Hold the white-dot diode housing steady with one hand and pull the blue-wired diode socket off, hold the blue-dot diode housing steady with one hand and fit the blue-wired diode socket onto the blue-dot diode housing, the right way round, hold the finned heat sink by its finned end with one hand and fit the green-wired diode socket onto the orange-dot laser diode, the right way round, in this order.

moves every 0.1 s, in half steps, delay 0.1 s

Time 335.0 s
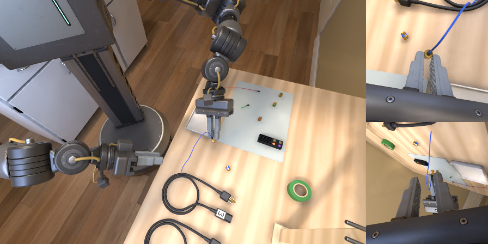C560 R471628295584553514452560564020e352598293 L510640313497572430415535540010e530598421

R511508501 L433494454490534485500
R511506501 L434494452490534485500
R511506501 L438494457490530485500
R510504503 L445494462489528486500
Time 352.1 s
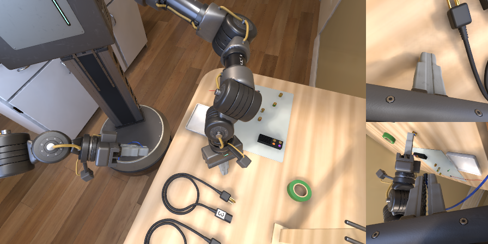C560 R463621298585552513453561564005e343597290 L519654290513594468407500463000e528588370

L490502497e498496494
hold
L500498500
L500490500
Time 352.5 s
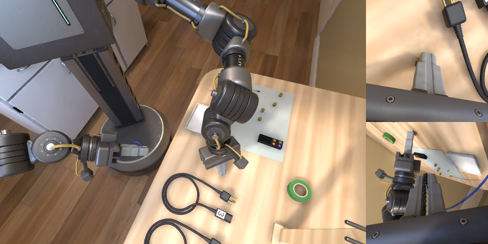C560 R463620298585552513453561564005e343597290 L518654290513594468407500463000e527587369

L504484502500500500530e509478498
L507484505e511474501
L507488505
L502494503
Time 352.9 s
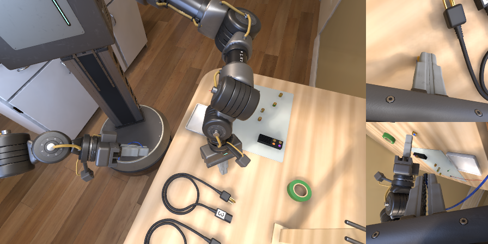C560 R463621298585552513453561564005e343597290 L518651290513594468407500463006e529583369

hold
hold
hold
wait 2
L500502500507500502494
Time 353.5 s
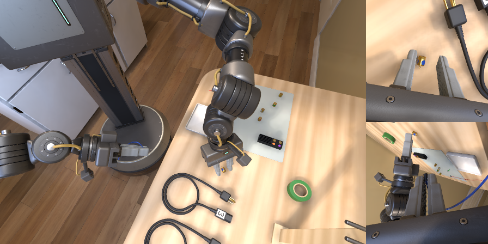C560 R463620298585552513453561564005e343597290 L519651291513594468407500463030e529583370

L501502502515500506500e493480472
L501502502522500508500
L501502502526500510500e482466448
L502504503529500510500
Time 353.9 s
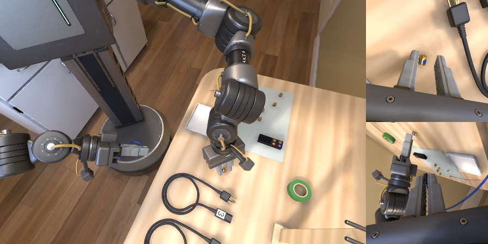C560 R463621298585552513453561564005e343597290 L519651291509597476407500463024e528580365

L504502502529500510500e470460440
L501504504526500510500
L502502503522500508500e468462444
L500512503518500506500
